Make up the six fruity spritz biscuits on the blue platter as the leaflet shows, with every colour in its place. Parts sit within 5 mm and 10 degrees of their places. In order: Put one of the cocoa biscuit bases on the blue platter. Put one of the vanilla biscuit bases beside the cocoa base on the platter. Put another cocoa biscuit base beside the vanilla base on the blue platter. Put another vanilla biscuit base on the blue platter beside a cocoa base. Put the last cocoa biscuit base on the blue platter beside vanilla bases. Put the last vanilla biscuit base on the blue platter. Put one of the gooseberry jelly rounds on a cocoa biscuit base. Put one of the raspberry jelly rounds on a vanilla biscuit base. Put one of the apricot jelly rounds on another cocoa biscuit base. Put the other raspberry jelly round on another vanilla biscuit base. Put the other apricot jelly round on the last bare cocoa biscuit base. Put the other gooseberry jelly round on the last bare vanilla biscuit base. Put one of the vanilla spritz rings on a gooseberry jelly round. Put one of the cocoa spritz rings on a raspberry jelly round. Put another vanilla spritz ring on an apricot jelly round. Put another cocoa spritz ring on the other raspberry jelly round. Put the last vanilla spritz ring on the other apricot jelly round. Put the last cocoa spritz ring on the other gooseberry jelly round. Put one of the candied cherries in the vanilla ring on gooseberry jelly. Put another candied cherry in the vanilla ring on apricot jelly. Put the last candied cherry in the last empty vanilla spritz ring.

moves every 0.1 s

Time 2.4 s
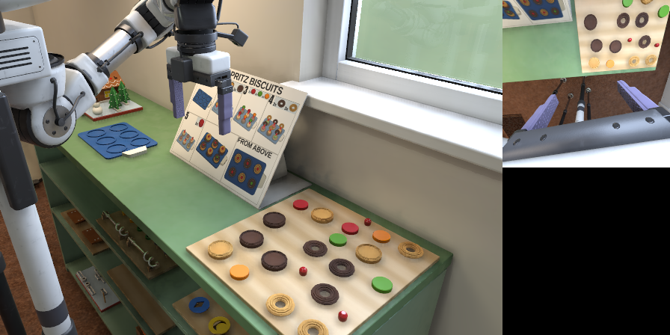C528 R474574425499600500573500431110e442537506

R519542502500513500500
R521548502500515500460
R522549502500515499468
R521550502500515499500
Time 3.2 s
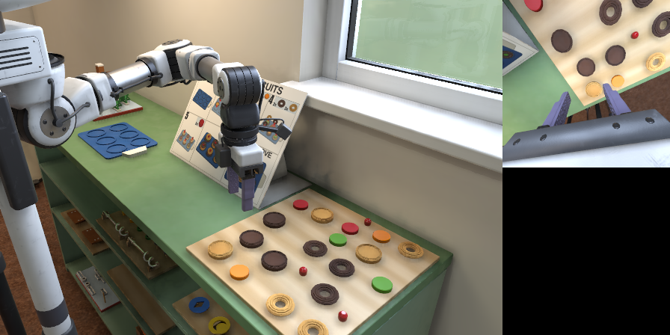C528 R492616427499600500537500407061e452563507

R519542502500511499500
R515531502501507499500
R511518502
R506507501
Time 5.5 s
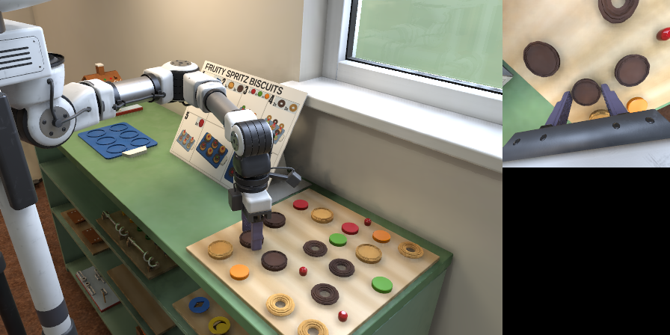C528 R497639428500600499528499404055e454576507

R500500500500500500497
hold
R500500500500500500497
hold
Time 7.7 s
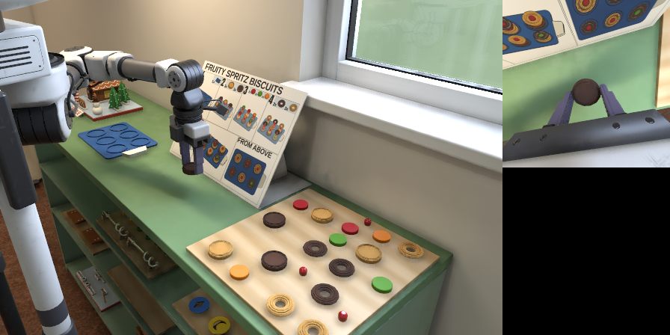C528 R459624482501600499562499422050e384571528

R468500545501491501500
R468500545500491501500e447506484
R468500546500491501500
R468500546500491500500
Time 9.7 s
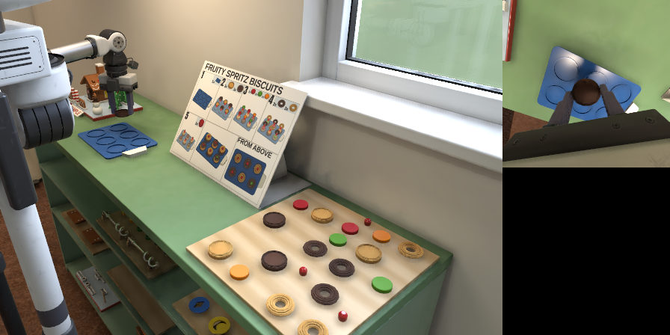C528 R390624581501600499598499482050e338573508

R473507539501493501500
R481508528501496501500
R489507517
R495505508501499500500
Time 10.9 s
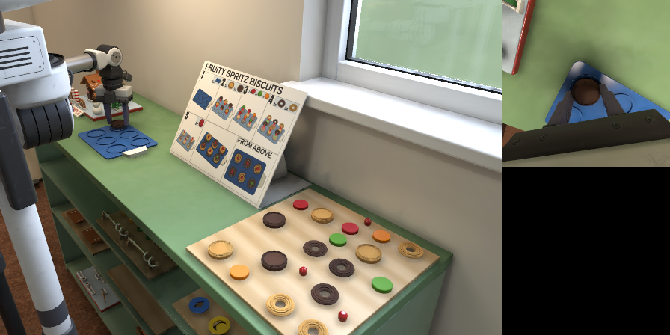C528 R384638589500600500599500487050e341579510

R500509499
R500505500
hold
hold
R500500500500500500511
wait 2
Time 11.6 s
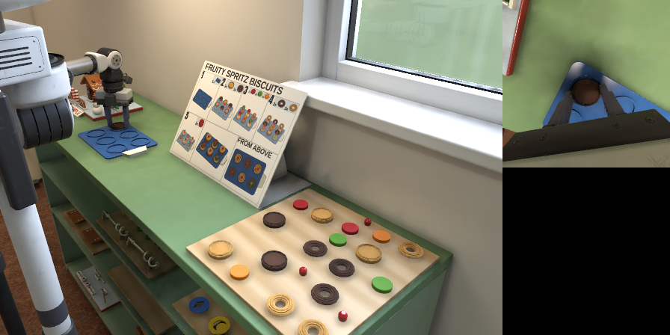C528 R384640589500600500599500487050e341580510

hold
hold
hold
R500496500
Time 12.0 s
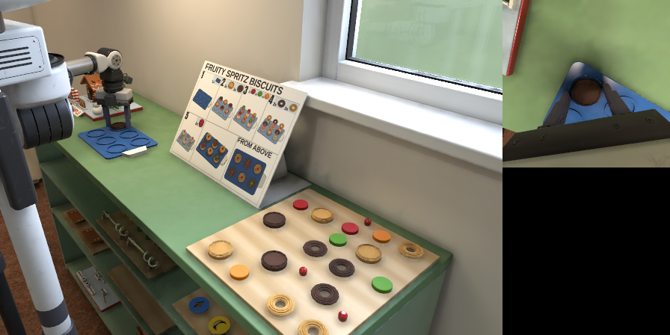C528 R384640589500600500599500487061e341580510

R501487500
R505478496500501500500
R511473488499503500500
R518476477499505500500
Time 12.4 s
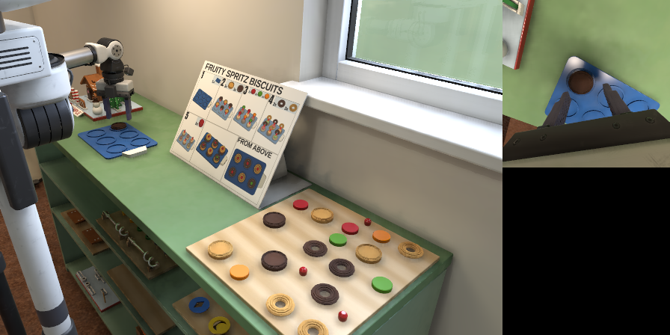C528 R387630585500600500599500484061e340576510

R526483465498508500500e492496494
R529491457497509500500
R530495454498510500500
R530497454498510500500
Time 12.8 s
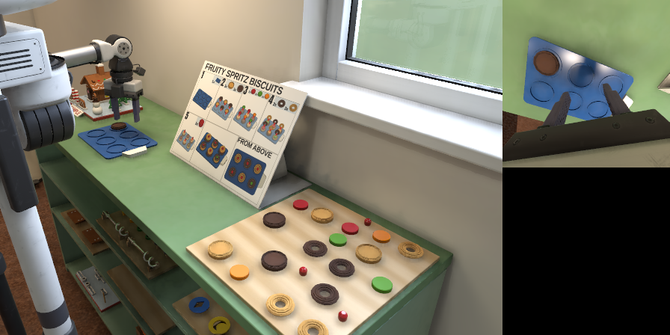C528 R399626567499600497596500471061e336575506

R530499453498510500500
R530500453497510501500
R530500453497510501500
R530500453498510500500e504504503
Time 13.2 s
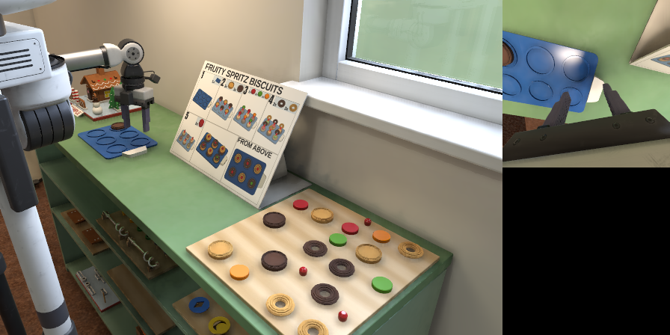C528 R412626547497600495590501457061e335574506

R530500453498509500500e506506505
R529500453498509500500
R530501453498510500500
R529501453498510500500
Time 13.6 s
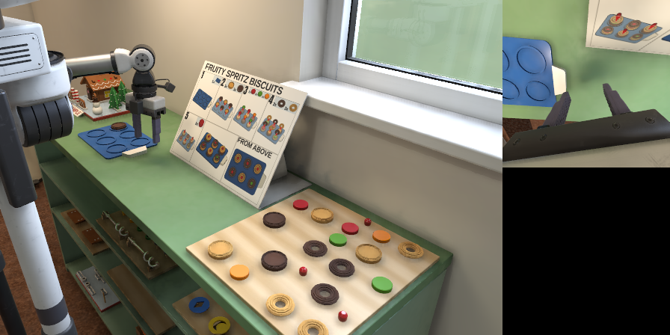C528 R424626526496600494583500445061e339575508

R529500454499510500500
R529500454499510501500
R529500453499510501500
R529500453498510500500
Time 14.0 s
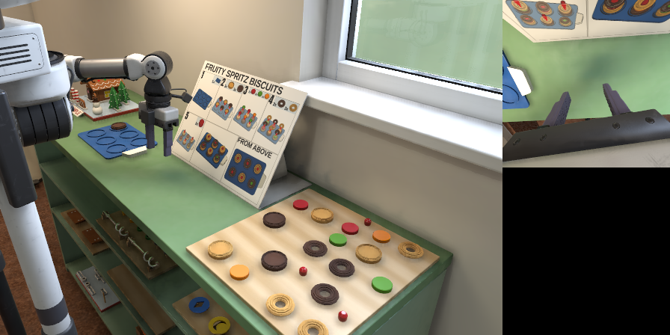C528 R436626506493600494574501433061e349574515

R529499453499510500500
R529499453499509500500
R528500453499509500500
R528500453499510499500
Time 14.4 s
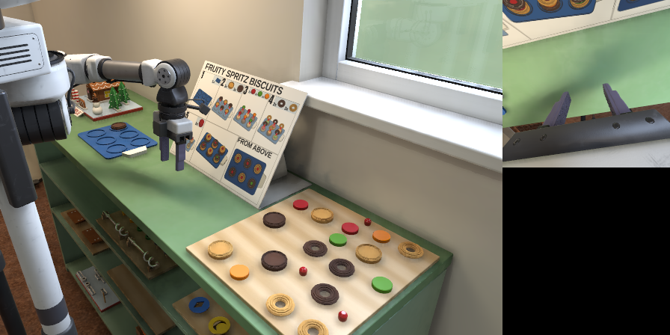C528 R448626486492599494564501423061e367573524

R528500453500510499500
R527500452500510499500
R527500452500510499500
R527500452500510499500
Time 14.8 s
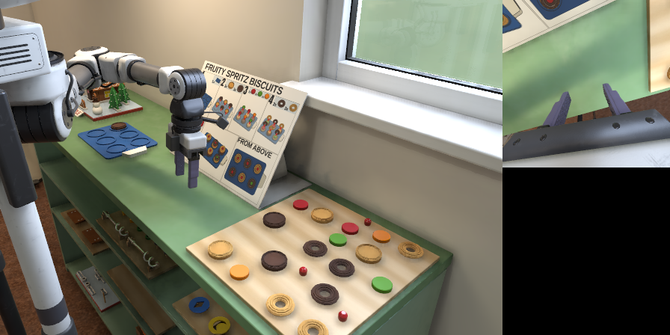C528 R459626465492600496551501414061e394572528

R527500452500510498500
R526499452500510498500
R526499452501510497500
R525500451501511497500
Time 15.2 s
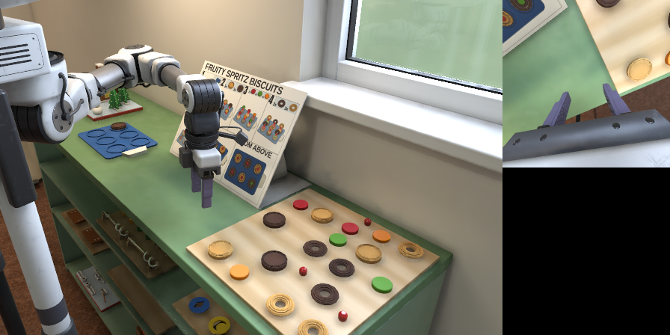C528 R470626444495600499538501407061e424569524

R524500451501511496500
R522502452500510496500e555501471
R519506454500508497500e550505469
R514508462500506498500
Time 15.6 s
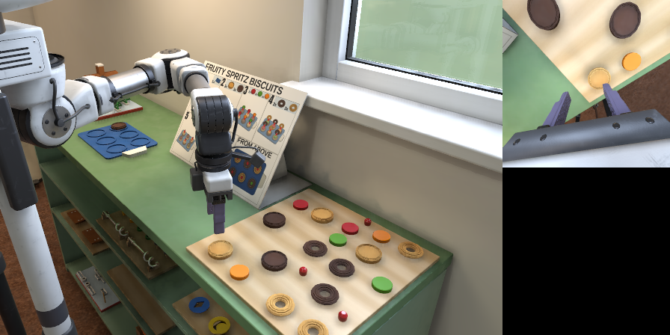C528 R479627424499600500525500403061e449569511

R509508474
R504507486500501499500
R501503495
hold
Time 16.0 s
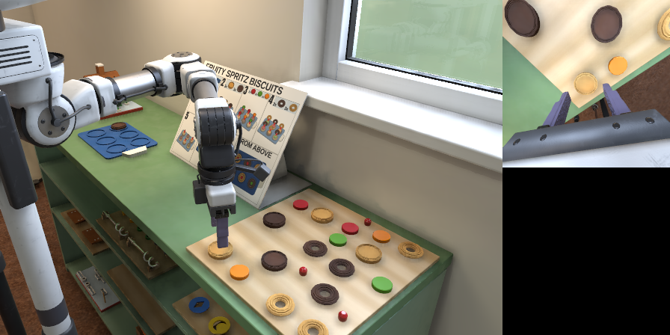C528 R480629418500600500523500403061e456570505

hold
hold
R500511501499500499500
R500520501
R500521501
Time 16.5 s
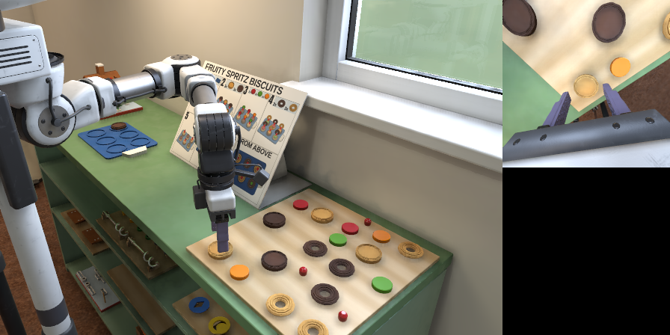C528 R480634419500600499523499403061e455572505

R500516501
R500511500
R500507500
R500504500
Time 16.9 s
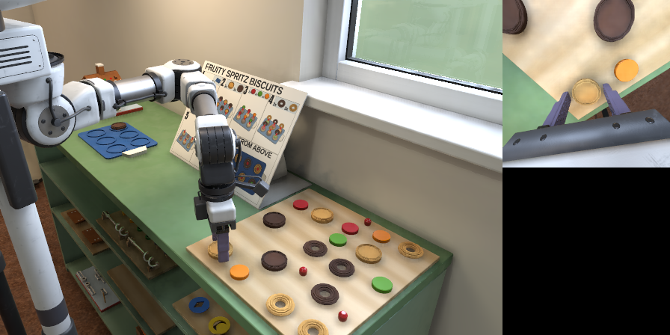C528 R481639419500600499523499403061e455575505

hold
hold
R500499500500500500497
hold
R500500500
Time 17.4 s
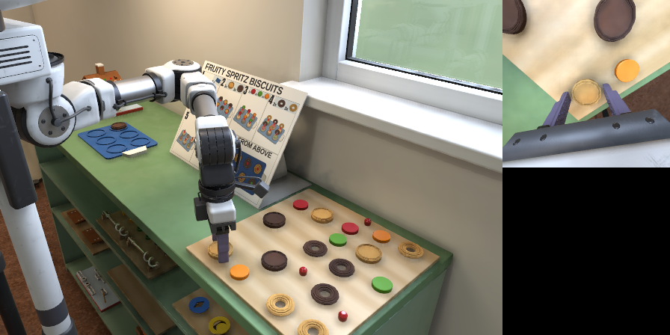C528 R481639419500600499523499403061e455575506

hold
hold
R500500500500500500497
hold
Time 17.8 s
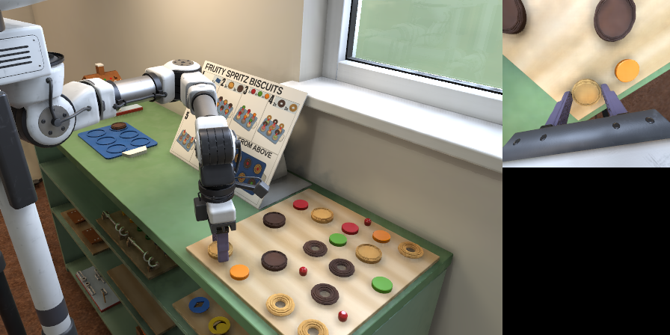C528 R481639419500600499523499403055e455575505

R500500500500500500497
hold
R500500500500500500497
hold
R500500500500500500497
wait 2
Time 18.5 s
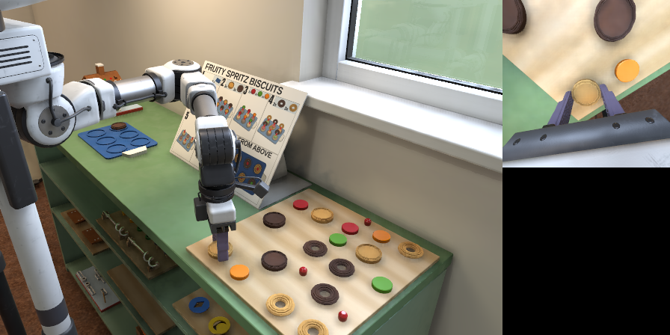C528 R481639419500600499523499403050e455575505

R500498500
R500491501
R500482503
R498475511500498501500
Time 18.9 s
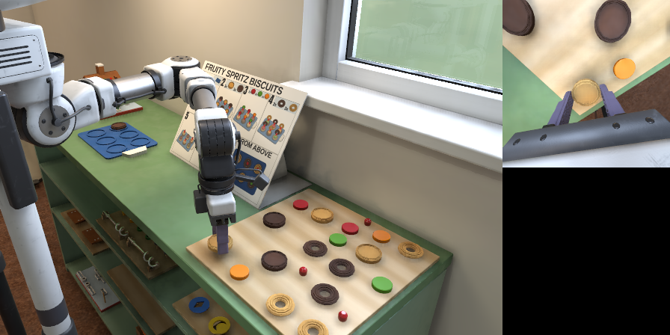C528 R480634420500600499523499403050e455573506

R495473522500496502500
R488479536500494503500
R481488546499492503500e449499532
R476494550499491503500e441503531
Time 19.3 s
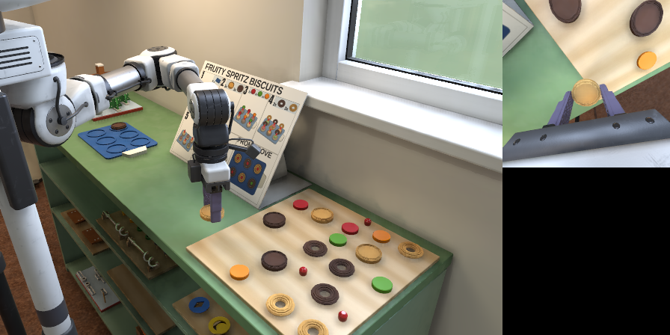C528 R475626436497600498533499406050e440569516

R475497550499491503500e437503527
R475498550500491503500e436504522
R474499550500491503500e432504518
R473500550499491502500
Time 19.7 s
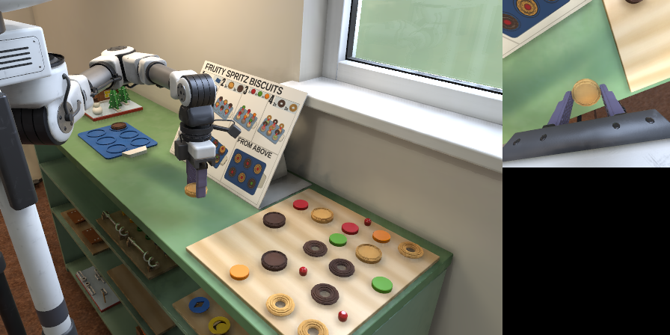C528 R464625458494600496545500411050e412571527

R473500550500491501500
R473500549500491501500
R473500549500491501500
R473500549500491501500
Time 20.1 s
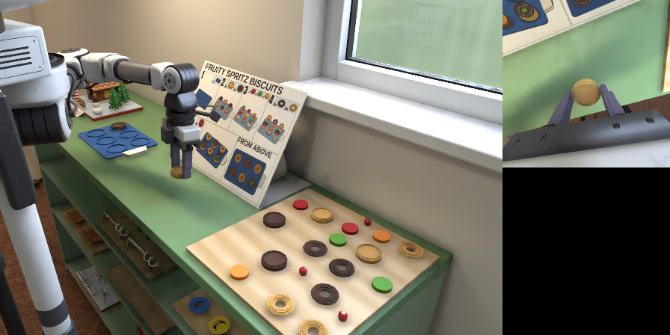C528 R452625479493600494557499418050e381572527

R473500549501491501500
R473500549501491501500
R472501548501491500500e453504482
R472501548501491500500e456506480
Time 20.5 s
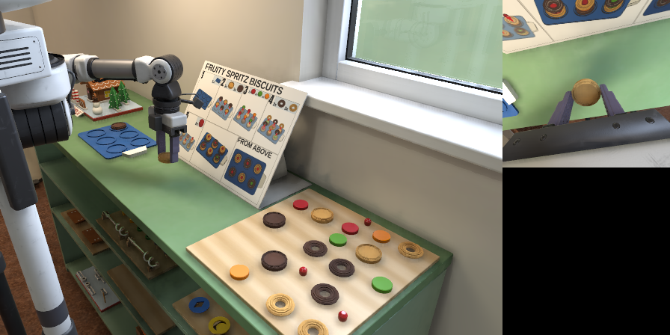C528 R441626500494600494568499426050e358574520

R472500548501491500500
R471500549501491500500
R471500548501492499500
R471500548502491499500
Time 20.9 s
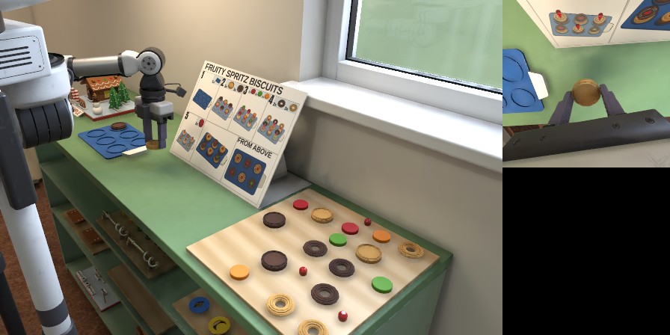C528 R429626521496600494576499436050e344575512

R472500548502491500500
R471500548502491500500
R471500548502491499500
R471500548502490499500e492502493
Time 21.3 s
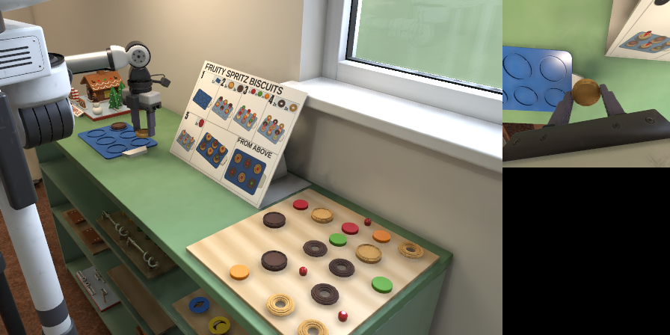C528 R416626542498600496585499447050e337574507

R471500548502490500500e494503495
R471501548503490500500
R470502547503490499500
R471506544502491499500
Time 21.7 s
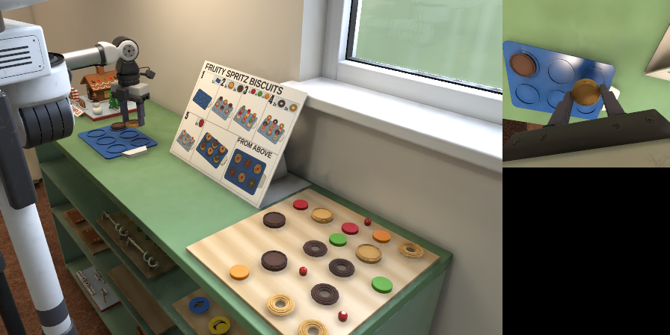C528 R404626563500600498592499460050e336575506

R474509540502493500500
R481509529502496500500
R489508517
R495505507
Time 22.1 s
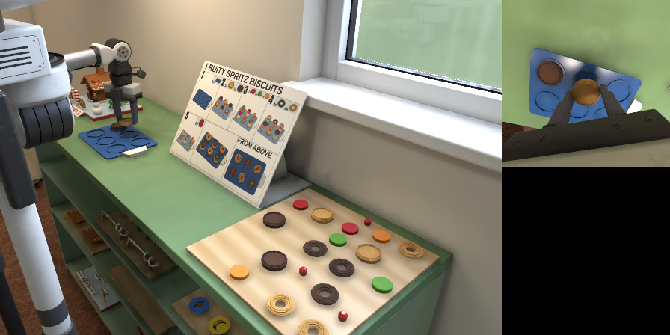C528 R396630574500600500594500465050e337576507

R499502502
hold
hold
R501510499
R501519499
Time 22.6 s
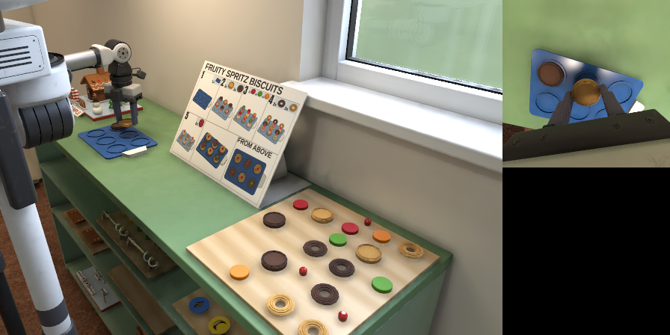C528 R396632574500600500594500465050e337577507

R500520499
R500516500
R500511499
R500506500
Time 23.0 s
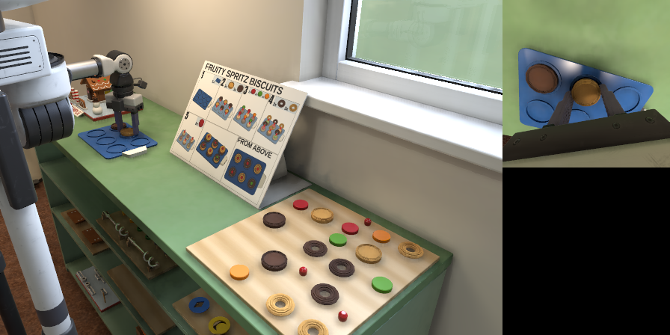C528 R396639573500600500594500465050e337581506

R500503500
hold
hold
R500500500500500500511
hold
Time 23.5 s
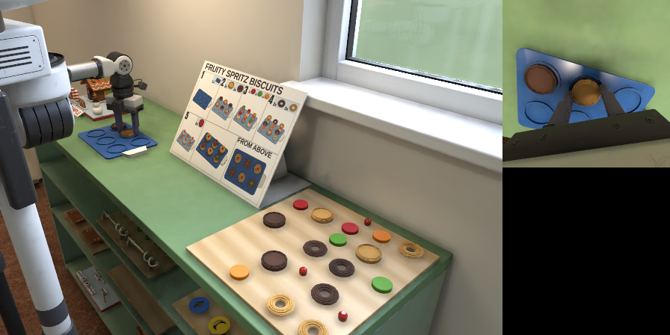C528 R396640573500600500594500465050e336581506

hold
hold
hold
hold
R500498500
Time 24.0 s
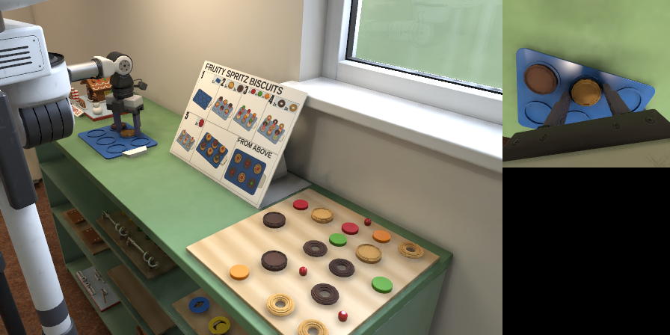C528 R396640573500600500594500465061e336581506

R500491500
R502482498e500493501
R507475492500501500500e499491500
R513473483500503500500e498488499
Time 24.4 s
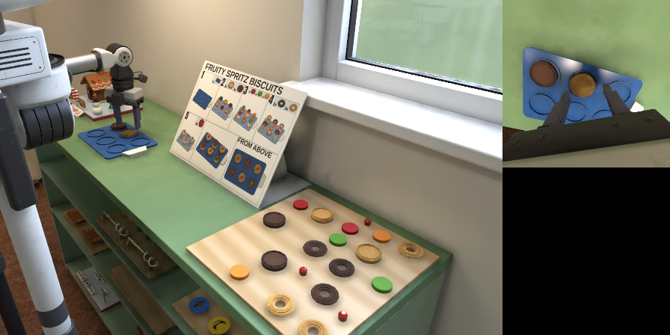C528 R398631571500600500593500464061e336578506

R522478472500505500500e497491498
R530488463499506500500e500497500
R535494460499507500500
R537496458500508500500
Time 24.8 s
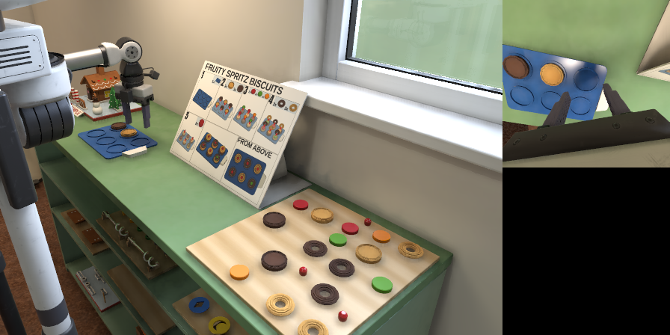C528 R411626555500600501589500455061e336575506

R537500457500508500500
R536500459499507500500
R536500459499507500500
R537499459499508500500
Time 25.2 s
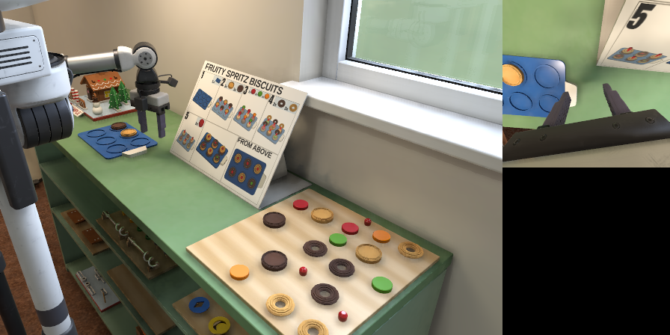C528 R426626537499600501584501445061e340575510

R537499458499508500500e522503516
R536500459500507500500
R536501459500507499500
R537500459499508499500
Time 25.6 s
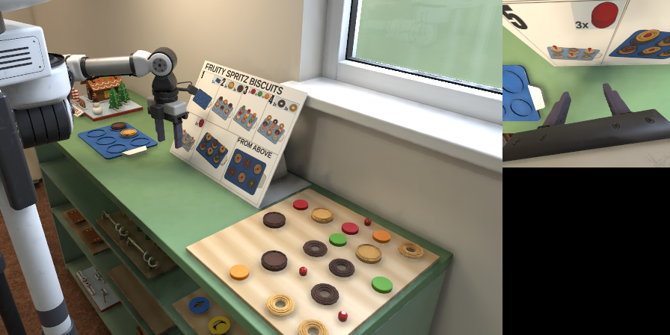C528 R442626519500600501577501436061e351575517

R537500458499508500500
R537500459500508500500
R536500459500507500500
R536500459499507499500
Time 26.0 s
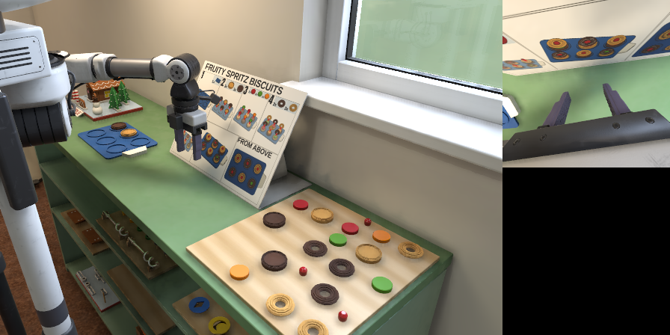C528 R457626501499600501569501428061e369574524

R537500458499508499500e553502512
R537500458500508500500
R537500459500508500500
R536499459499508499500
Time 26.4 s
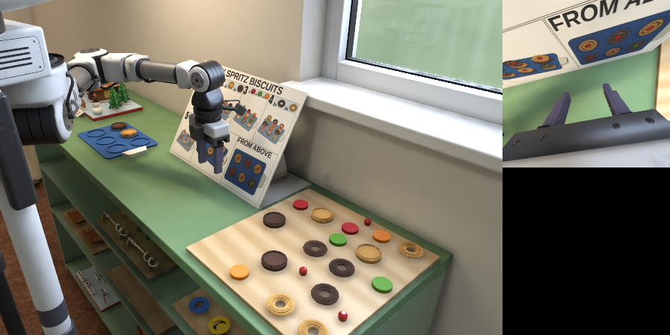C528 R473626483499600500560501420061e393573528

R536499459499508499500
R537500459500508500500
R537500459500508500500
R537499459500508499500e557502485
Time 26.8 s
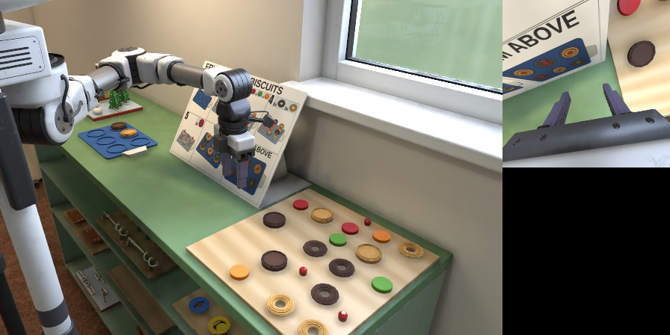C528 R489626465499600500550501414061e419571525

R537499460500509499500
R538501461500509500500
R538505465500508500500
R536508471499506499500
